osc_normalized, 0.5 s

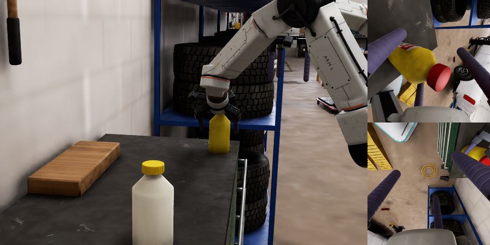R 506 88 265, 0 0 -100, 0 100 0, 116. L 673 213 100, 49 -52 -70, 49 -51 71, 116. Camera -510 1244 442, 78 -58 -22, -59 -81 2

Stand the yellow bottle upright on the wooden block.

[0.000, 0.000, 0.000, 0.000, 0.000, 0.000, -1.00, 0.012, -0.013, -0.016, 0.008, 0.011, 0.000, -0.31]
